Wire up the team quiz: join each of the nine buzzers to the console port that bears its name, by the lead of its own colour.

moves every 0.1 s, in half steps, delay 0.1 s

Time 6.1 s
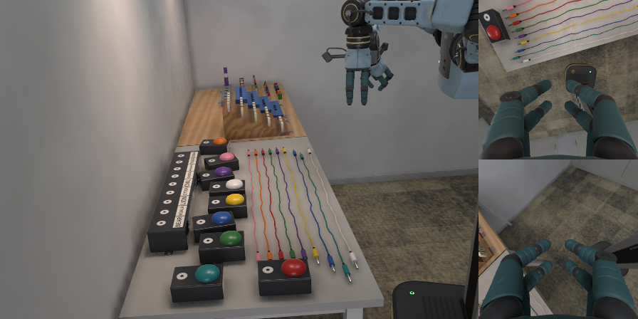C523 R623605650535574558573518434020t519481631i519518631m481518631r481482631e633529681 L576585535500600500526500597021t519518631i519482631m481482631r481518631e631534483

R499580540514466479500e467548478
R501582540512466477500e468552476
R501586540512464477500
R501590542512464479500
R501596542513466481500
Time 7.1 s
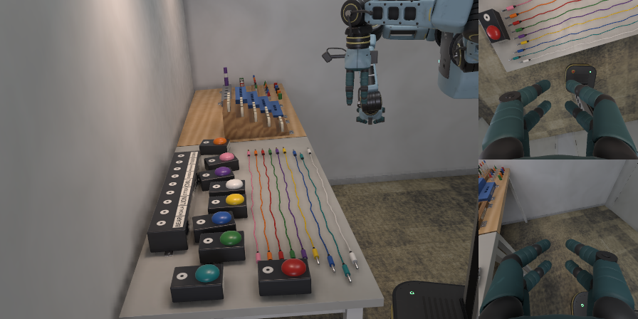C523 R622643667523552582596500473021t519481631i519519631m481519631r481481631e621555671 L576585535500600500526500597021t519519631i519481631m481481631r481519631e631534482

hold
hold
hold
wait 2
L506498502
R504498502 L506496502
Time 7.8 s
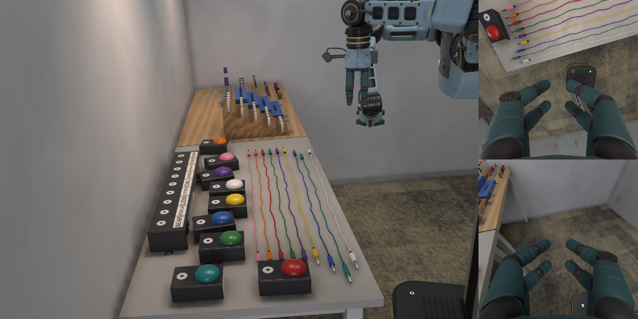C523 R622645668522553582597500474021t519481631i519519631m481519631r481481631e621557671 L576585535500600500526500597021t519519631i519481631m481481631r481519631e631534482

hold
hold
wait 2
L504500500500502500500
L502502498500508500500
L500506496498516502500
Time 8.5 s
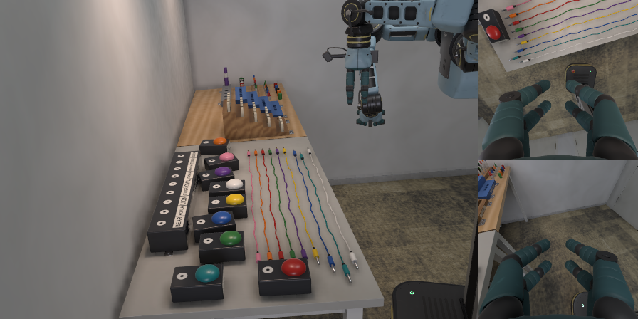C523 R622644668522553582597500474021t519481631i519519631m481519631r481481631e621557671 L576585535500600500526500596021t519519631i519481631m481481631r481519631e632534482

L496512494498526502500
L493516491496536502500
L491520489496546502500
L489524485494556502500
L487530483494564502500e490526493
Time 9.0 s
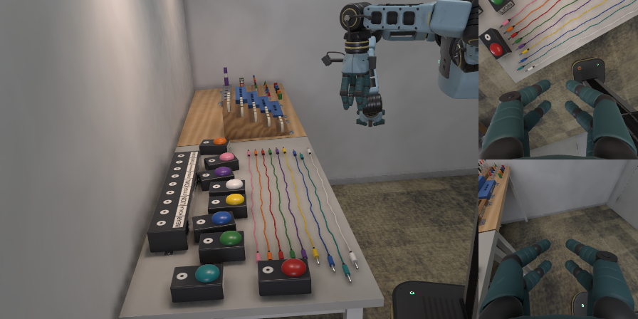C523 R622644668522553582597500474021t519481631i519519631m481519631r481481631e621557671 L574588533499600498551502586021t519519631i519481631m481481631r481519631e631536482

L485534479492572501500
L486538477492580501500
L484542475490588499500
L484546473488596497500e492532493
L486548469484602497500e492538493
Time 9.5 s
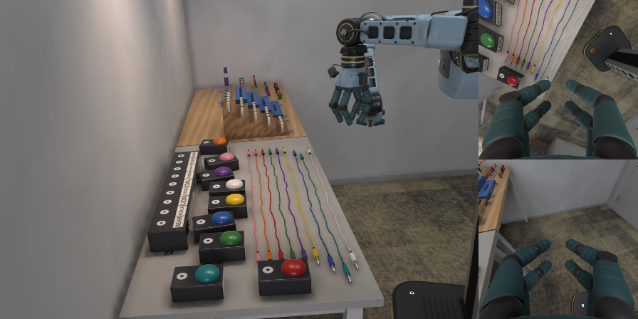C523 R622644668522553582597500474021t519481631i519519631m481519631r481481631e621557671 L570597527496600493591506540021t519519631i519481631m481481631r481519631e629542480

L486550467484606495500e497538492
L488552465482610493500e499536492
L491556461481614489500e501536492
L493558459479618486500e503538492
L495558460477620484500e507534492
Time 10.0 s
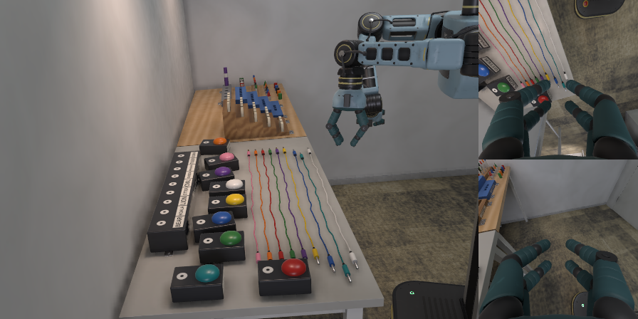C523 R622644668522553582597500474021t519481631i519519631m481519631r481481631e621557671 L566610519493599485590500456021t519519631i519481631m481481631r481519631e629551478

L497558458475620482500e504536494
L501556456473620478500e509536493
L505556454474618476500
L507554454472618472500
L509552455472614470500
